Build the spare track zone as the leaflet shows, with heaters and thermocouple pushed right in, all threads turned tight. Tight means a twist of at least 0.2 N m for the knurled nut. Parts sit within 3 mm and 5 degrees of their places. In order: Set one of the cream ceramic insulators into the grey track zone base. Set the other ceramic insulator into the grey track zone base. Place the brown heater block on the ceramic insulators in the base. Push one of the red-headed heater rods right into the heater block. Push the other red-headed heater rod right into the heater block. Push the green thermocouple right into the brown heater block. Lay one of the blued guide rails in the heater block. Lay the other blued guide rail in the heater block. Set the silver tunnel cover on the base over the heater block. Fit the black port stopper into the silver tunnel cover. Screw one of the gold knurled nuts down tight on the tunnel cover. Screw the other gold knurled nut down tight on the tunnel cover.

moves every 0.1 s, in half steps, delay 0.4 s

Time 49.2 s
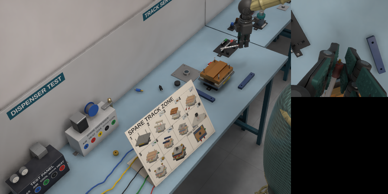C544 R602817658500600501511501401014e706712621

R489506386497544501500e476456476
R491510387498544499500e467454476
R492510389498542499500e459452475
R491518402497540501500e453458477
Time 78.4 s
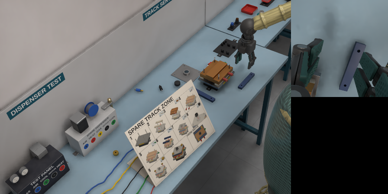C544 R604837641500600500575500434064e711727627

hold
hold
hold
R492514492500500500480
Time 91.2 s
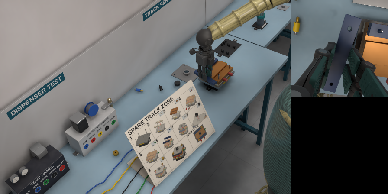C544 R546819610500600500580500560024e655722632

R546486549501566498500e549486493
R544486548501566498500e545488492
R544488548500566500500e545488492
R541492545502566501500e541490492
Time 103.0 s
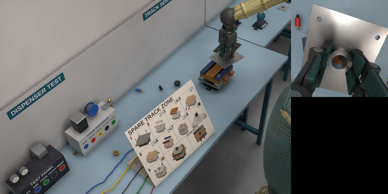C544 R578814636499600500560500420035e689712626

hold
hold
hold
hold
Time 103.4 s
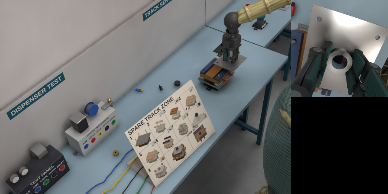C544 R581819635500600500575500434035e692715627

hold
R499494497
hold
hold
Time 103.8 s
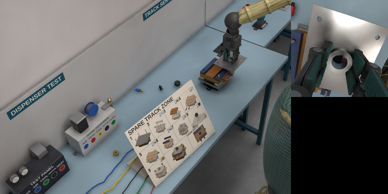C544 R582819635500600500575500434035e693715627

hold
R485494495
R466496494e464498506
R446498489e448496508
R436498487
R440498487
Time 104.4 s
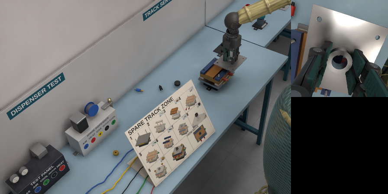C544 R582819635500600500575500434035e692715627

R448496490
R464502493
R480506496
hold
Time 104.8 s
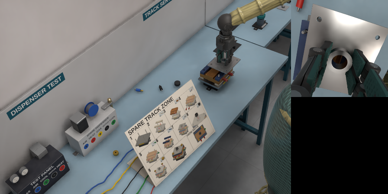C544 R571820633500600500575499434035e681714628

R499496497
hold
hold
R500496500
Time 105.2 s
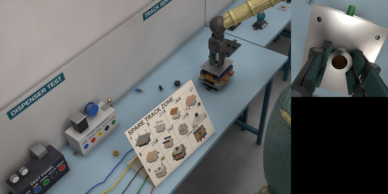C544 R563821632500600500575500434035e672714629

R500500500
R500504500
R501506498e498512505
R501506498e500510504
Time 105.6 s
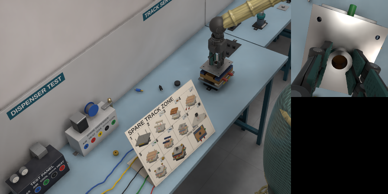C544 R563821632500600500575500434035e672714629

R500496500
hold
hold
hold
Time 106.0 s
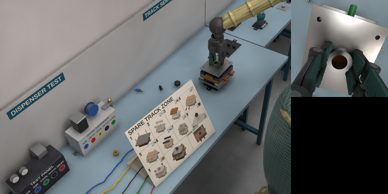C544 R563822632500600500575500434035e672715629

hold
hold
R499494497
R499492497
R502490496
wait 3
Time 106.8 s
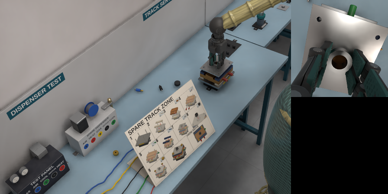C544 R563822632500600500575500434035e672715629

hold
R499496497
R499498497
hold
R500498500
R501500498
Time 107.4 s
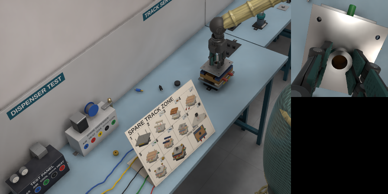C544 R563822632500600500575500434035e673714629

R501502498
R500496500
R498492499
hold
hold
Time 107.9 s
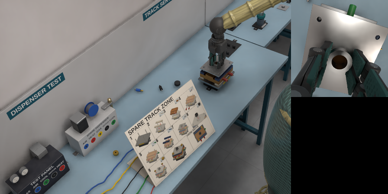C544 R563822632500600500575500434035e672714629

hold
hold
hold
R501492498
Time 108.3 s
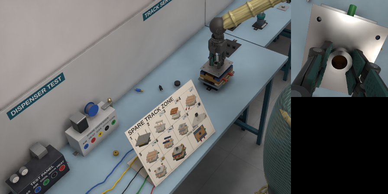C544 R563822632500600500575500434035e672714629

hold
R500492500
hold
hold
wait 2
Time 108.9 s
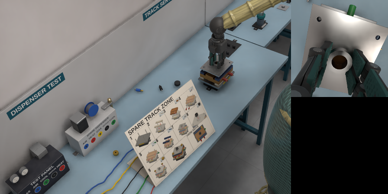C544 R563822632500600500575500434035e672714629

R501496498
R501498498
R499500497
hold
R499498497
R501498498
R501498498
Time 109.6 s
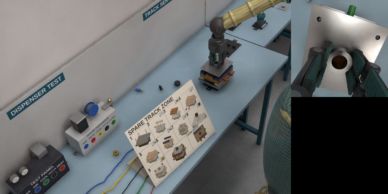C544 R563822632500600500575500434035e672714629

R500498500
R498498499
R499498497
hold
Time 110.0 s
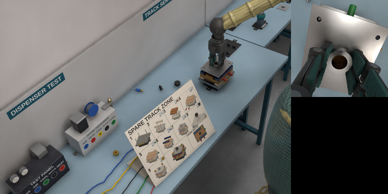C544 R563823632500600500575500434035e672715629

hold
hold
R500496500
R500500500
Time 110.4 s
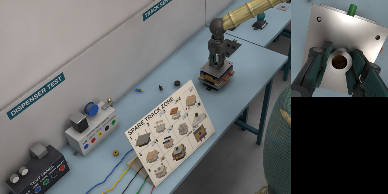C544 R563824632500600500575500434035e672715629

R501504498
R499504497
R499504497
R498504499
R501504498
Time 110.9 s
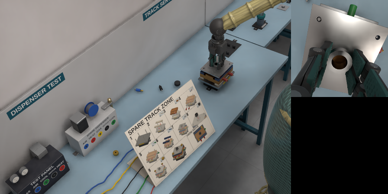C544 R563824632500600500575500434035e672715629

R501502498
R501502498
hold
hold
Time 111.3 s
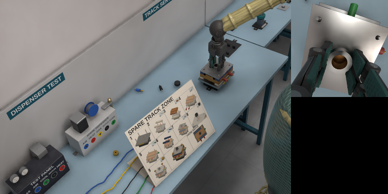C544 R563827632500600500575500434035e671716630

R500496500
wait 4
R499496497
R499500497500500500521
hold
hold
hold
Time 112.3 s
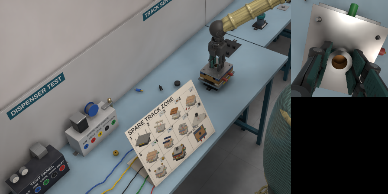C544 R563827632500600500575500434035e671716630

hold
hold
R501488498
R501470498
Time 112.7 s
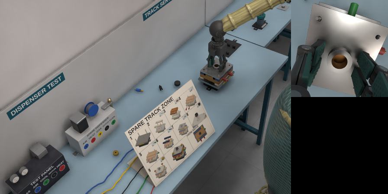C544 R563827632500600500575500434056e671716630

R489450500500500500514
R468438499
R440446497e456482491
R416466498e425494495
R402492498e406504495
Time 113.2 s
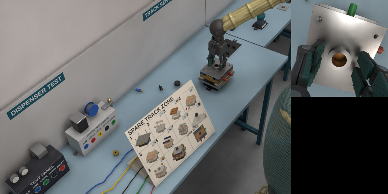C544 R563824632500600500575500434056e672714629

R398510498e399512495
R402528498500500500500e400524497
R413548499e408534501
R419564499e414542501
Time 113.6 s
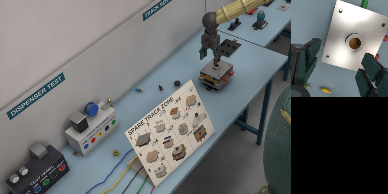C544 R552813632500600500575500434070e663711627

R426572500e418546499
R433570499e426546498
R441562500e435544498
R453550501e449536497
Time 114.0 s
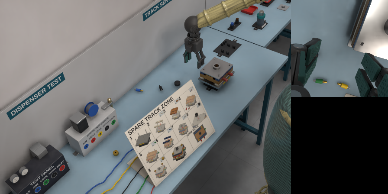C544 R531819632501600499575499434070e641715627

R468536499
R483522499
hold
hold
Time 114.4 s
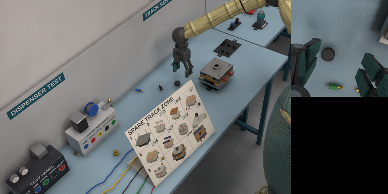C544 R518832632501600499575499434070e624725626

R500500500
hold
R497508497500500500482
R492522492
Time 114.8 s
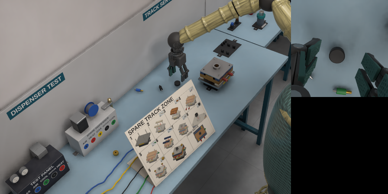C544 R512838632501600500575499434070e619729626

R489534491
R491540491
R493536495
R497528497e494520504
